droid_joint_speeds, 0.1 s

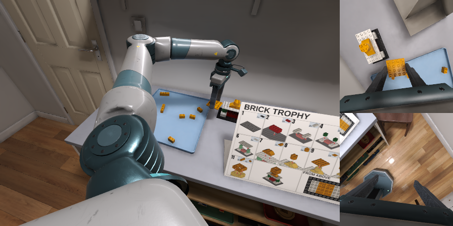R joints 109 59 -89 130 -71 97 -108, 441 -279 246, 0 0 -100, 0 -100 0, 128. L joints 104 76 -106 97 -87 88 142, 531 561 123, 0 0 -100, -85 -53 1, 63. Torso joints 658. Base. Head 68 41. Camera 86 79 591, 28 70 -66, 93 -38 0

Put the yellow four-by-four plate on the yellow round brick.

[0.00, 0.00, 0.00, 0.00, 0.00, 0.00, 0.00, 0.00, -0.06, -0.53, 0.10, -0.65, 0.03, 0.04, 0.16, 0.59, 0.000, 0.000, 0.000, 0.00, 0.00, 0.00]
